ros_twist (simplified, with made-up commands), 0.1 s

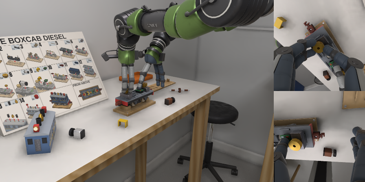R 554 -95 68, 1 14 -99, -2 -99 -14, 126, tips 0 -75 145, 12 74 147, -12 74 147. L 557 55 89, -3 3 -100, 75 -66 -5, 13, tips 0 16 143, 12 -15 146, -12 -14 146. Base. Camera 26 689 351, 58 -76 -31, -79 -61 2

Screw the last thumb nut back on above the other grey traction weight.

right_twist: {linear: {x: 0.000, y: 0.000, z: 0.000}, angular: {x: 0.00, y: 0.00, z: 0.00}}
right_gripper: {position: 0.117}
right_thumb: {thumb_x: 0.000, thumb_y: 0.000, thumb_z: 0.000}
right_index: {index_x: 0.000, index_y: 0.000, index_z: 0.000}
right_middle: {middle_x: 0.000, middle_y: 0.000, middle_z: 0.000}
left_twist: {linear: {x: -0.009, y: -0.009, z: 0.002}, angular: {x: -0.06, y: -0.02, z: -2.24}}
left_gripper: {position: 0.000}
left_thumb: {thumb_x: 0.000, thumb_y: 0.000, thumb_z: 0.000}
left_index: {index_x: 0.000, index_y: 0.000, index_z: 0.000}
left_middle: {middle_x: 0.000, middle_y: 0.000, middle_z: 0.000}
cmd_vel: {linear: {x: 0.000, y: 0.000}, angular: {z: 0.00}}
